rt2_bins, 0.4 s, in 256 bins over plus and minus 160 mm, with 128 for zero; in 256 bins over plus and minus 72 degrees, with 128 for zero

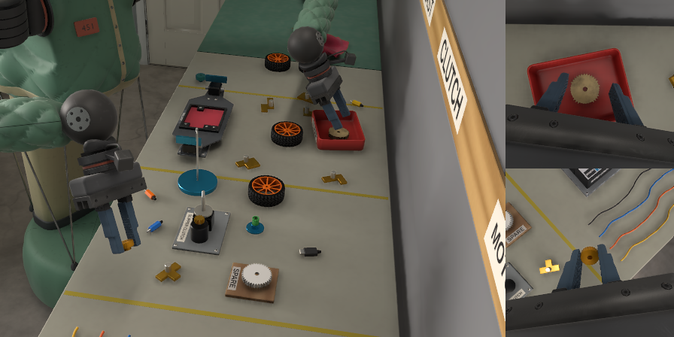R 842 -518 990, 52 -18 -84, -2 -98 21, 24. L 816 213 897, 52 15 -84, 27 -96 0, 61. Camera 1422 -959 1646, -49 65 -58, 78 62 4

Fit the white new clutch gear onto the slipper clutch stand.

0 128 128 128 128 128 128 210 140 82 177 128 128 117 85
